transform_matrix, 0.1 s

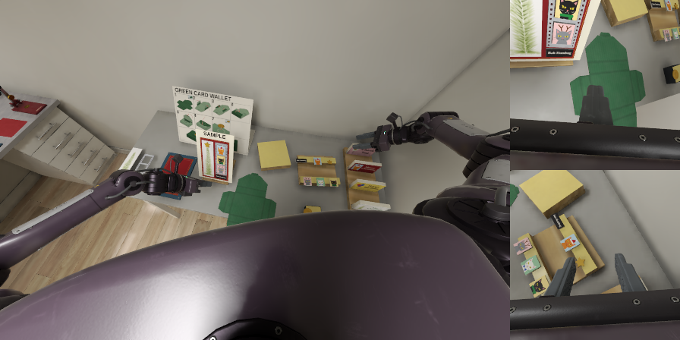R 485 -569 197, 46 52 -72, 75 -67 0, 52. L 430 119 171, 18 -63 -76, -57 -70 44, 0. Base. Camera 117 -15 822, 46 -10 -88, -20 -98 0
right matrix: 0.483 0.746 0.459 0.485 0.537 -0.666 0.518 -0.569 0.692 -0.003 -0.722 0.197; gripper: 0.052
left matrix: 0.805 -0.566 0.181 0.430 -0.348 -0.696 -0.628 0.119 0.481 0.442 -0.757 0.171; gripper: 0.000
base: 0.000 0.000 0.000

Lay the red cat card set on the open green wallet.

right matrix: 0.512 0.772 0.376 0.488 0.641 -0.635 0.431 -0.592 0.572 0.020 -0.820 0.190
left matrix: 0.803 -0.567 0.182 0.431 -0.348 -0.694 -0.630 0.119 0.483 0.443 -0.755 0.170
